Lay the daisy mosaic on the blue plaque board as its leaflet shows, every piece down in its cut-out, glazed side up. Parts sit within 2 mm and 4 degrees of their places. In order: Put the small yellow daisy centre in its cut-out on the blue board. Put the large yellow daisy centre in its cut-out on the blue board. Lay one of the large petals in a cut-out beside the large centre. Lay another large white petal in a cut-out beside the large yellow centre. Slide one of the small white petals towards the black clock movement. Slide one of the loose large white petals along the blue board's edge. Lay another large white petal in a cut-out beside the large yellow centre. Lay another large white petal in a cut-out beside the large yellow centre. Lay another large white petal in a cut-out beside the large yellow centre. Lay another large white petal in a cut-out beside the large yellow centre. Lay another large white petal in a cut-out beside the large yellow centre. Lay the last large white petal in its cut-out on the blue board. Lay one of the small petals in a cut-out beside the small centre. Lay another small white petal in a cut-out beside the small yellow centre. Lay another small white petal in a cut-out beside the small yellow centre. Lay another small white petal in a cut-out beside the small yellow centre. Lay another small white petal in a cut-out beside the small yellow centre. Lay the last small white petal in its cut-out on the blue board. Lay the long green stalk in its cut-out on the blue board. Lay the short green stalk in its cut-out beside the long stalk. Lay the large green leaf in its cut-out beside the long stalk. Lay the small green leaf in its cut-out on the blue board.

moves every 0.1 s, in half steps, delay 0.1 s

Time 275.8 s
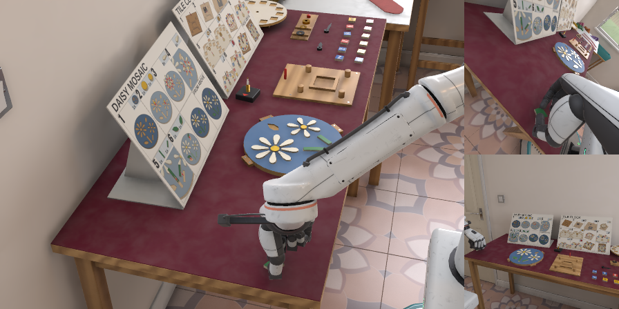C538 R516736467500599487502513599004t524546655i526581657m509562599r486557588l470557580e611629472

R504442544500478500500
R505460561503468499500
R505478568503464499500
R505492568502464501500
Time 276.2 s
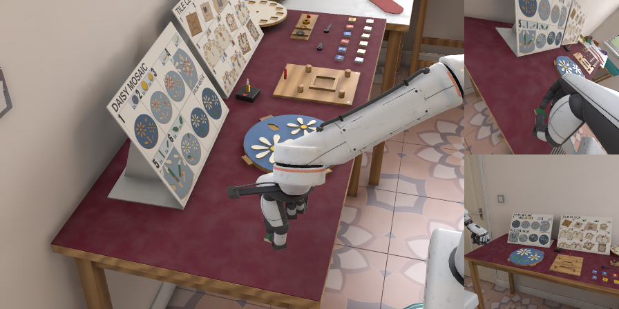C538 R517726477503599488483512598004t524546655i526581657m509562597r486558587l470557578e620627476

R505498571502464501500
R506498569503464502500
R506498569503464502500
R505500568503464502500
